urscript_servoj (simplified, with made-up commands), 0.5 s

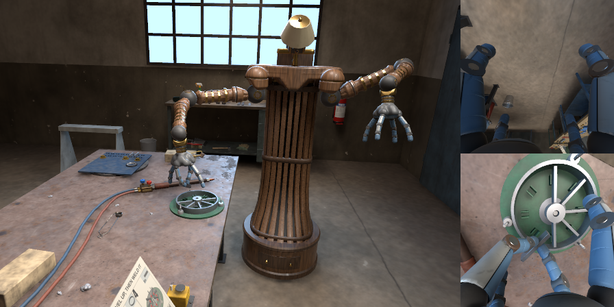R joints 71 88 -107 86 96 -68 34, 672 -546 865, 5 13 -99, 93 -36 0, 1, tips 0 -9 178, 116 0 177, 0 11 178, -115 0 176. L joints 95 116 -85 127 101 -64 -3, 550 479 1163, 32 4 -95, -75 62 -23, 195, tips 0 110 179, 110 0 179, 0 -110 179, -110 0 179. Torso joints 319. Base. Camera 2233 -38 1571, -94 -16 -31, -18 98 3
right: servoj([1.2390, 1.5373, -1.8684, 1.5056, 1.6802, -1.1860, 0.5997])
right: rq_move(254)
right: set_thumb([0.000, -0.009, 0.178])
right: set_index([0.116, 0.000, 0.177])
right: set_middle([0.000, 0.011, 0.178])
right: set_ring([-0.115, 0.000, 0.176])
left: servoj([1.6627, 2.0262, -1.4771, 2.2184, 1.7662, -1.1156, -0.0477])
left: rq_move(0)
left: set_thumb([0.000, 0.110, 0.179])
left: set_index([0.110, 0.000, 0.179])
left: set_middle([0.000, -0.110, 0.179])
left: set_ring([-0.110, 0.000, 0.179])
set_torso([0.319])
set_base([0.000, 0.000, 0.0000])

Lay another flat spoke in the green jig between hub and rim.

right: servoj([1.1937, 1.4794, -1.8797, 1.4582, 1.6394, -1.1700, 0.5497])
right: rq_move(255)
right: set_thumb([0.000, 0.016, 0.160])
right: set_index([0.116, 0.000, 0.176])
right: set_middle([0.000, -0.025, 0.149])
right: set_ring([-0.115, 0.000, 0.177])
left: servoj([1.6640, 2.0256, -1.4766, 2.2187, 1.7667, -1.1155, -0.0490])
